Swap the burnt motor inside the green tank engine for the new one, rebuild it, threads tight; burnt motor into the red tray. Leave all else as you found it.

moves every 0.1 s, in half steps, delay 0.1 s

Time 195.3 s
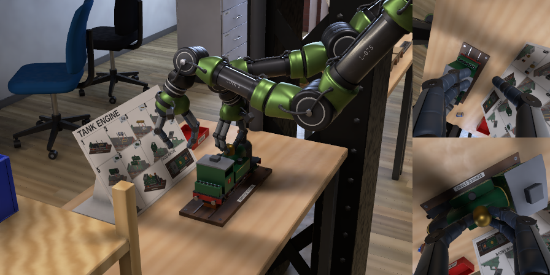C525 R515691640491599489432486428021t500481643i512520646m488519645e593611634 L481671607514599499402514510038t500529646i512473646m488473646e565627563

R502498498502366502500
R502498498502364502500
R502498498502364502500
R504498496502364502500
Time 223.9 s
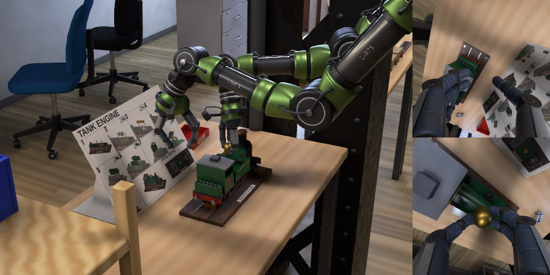C525 R515690639496599514472486595023t500480645i512520646m488520646e598617640 L481671607514599499402514510038t500529646i512473646m488473646e565627563

R506496502500372500500i500488496
R506496504500364500500
R506496504500362498500
R506496504502360498500
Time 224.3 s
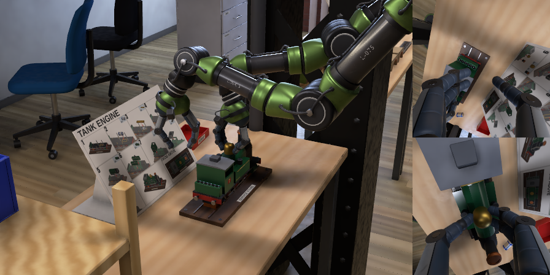C525 R516690639487599507415485551022t500480645i512520646m488519646e592611639 L481671607514599499402514510038t500529646i512473646m488473646e565627563

R504496504502360498500
R504496504502360498500
R502496504502360498500
R502496504502360500500
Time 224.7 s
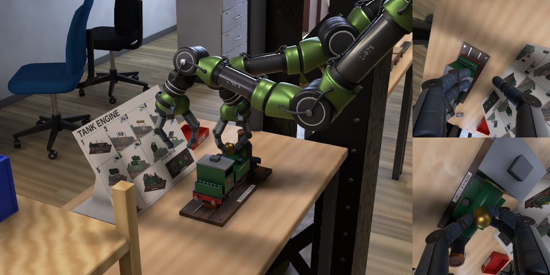C525 R516690640486599496406486470022t500480645i512520646m488519646e590608636 L481671607514599499402514510038t500529646i512473646m488473646e565627563

R502496504502360500500
R500496502502360500500
R500496502502360500500
R500498502502360500500
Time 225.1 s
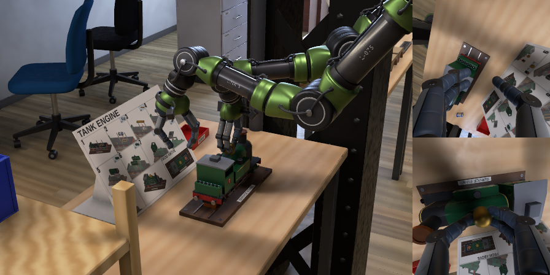C525 R515690640495599487459486410022t500480645i512520646m488519646e596614633 L481671607514599499402514510038t500529646i512473646m488473646e565627563

R500498502502360502500
R500498500502360502500
R500498498500360502500
R500498498500360502500
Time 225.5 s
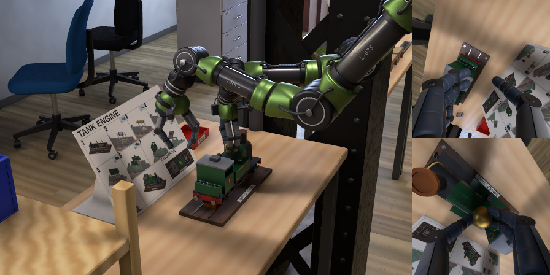C525 R515690640507599487540486410022t500480645i512519646m488519646e604622633 L481671607514599499402514510038t500529646i512473646m488473646e565627563

R500498498500360502500
R502498498500368502500
R502494498500406504500
R502492500
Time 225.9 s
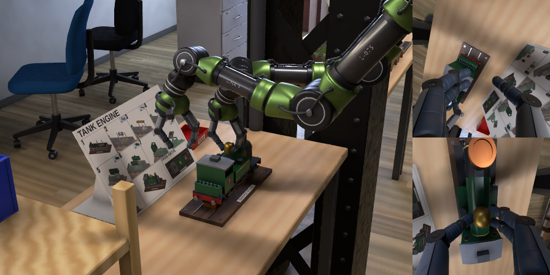C525 R515690640514599495590485460022t500480645i512519646m488519646e610626635 L481671607514599499402514510038t500529646i512473646m488473646e565627563

hold
R502494500
hold
hold
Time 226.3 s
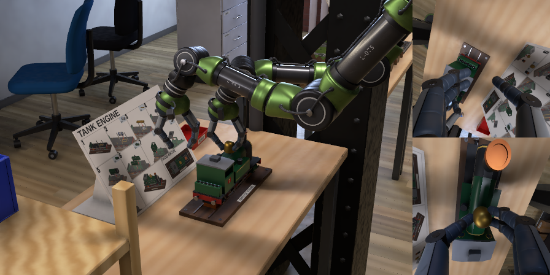C525 R515689640513599498597487479022t500480645i512519646m488519646e611627635 L481671607514599499402514510038t500529646i512473646m488473646e565627563

hold
R504486500
R506470502 L506498502
R512442507500502500500 L519500519500506500500
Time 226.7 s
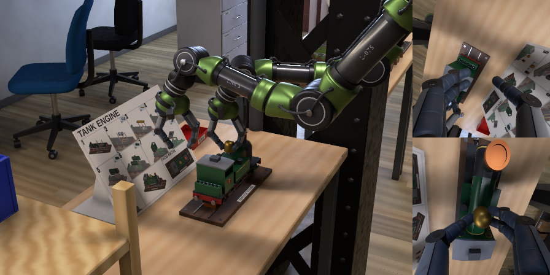C525 R515688640513599498597487479022t500480645i512519646m488519646e611627635 L481671607514599499402514510038t500529646i512473646m488473646e565627563

R523424515500506500500 L538504540500516500500
R548424535500518500500 L561508567500526500500
R575442556500528500500 L577512588500534500500
R594474573500534498500 L589514601500538500500
